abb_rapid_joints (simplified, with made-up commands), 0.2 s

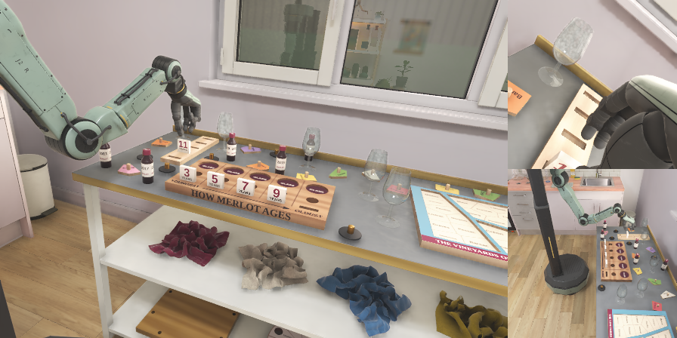R joints 31 23 100 8 -83 -10, 642 -287 105, 5 -2 -100, 94 -33 5, 32, tips 19 31 148, 31 82 150, 8 82 150, -13 48 79. Torso joints 585. Base. Camera -503 -514 436, 92 -3 -38, 0 -100 8
MoveAbsJ [31.3,22.6,99.6,7.6,-82.8,-10.1], v10, fine, tool0;
g_MoveTo 32.4;
Set_thumb [19.0,30.6,148.5];
Set_index [30.6,82.0,149.8];
Set_middle [8.3,82.1,149.9];
Set_ring [-13.3,48.5,79.3];
Set_torso [584.6];
Set_base [0.0,0.0,0.0];

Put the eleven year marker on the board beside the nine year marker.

MoveAbsJ [31.2,21.3,97.7,7.4,-79.8,-10.1], v150, fine, tool0;
g_MoveTo 23.3;
Set_thumb [19.0,35.6,148.5];
Set_index [30.6,77.9,149.8];
Set_middle [8.3,77.0,149.9];
Set_ring [-13.3,48.9,78.6];
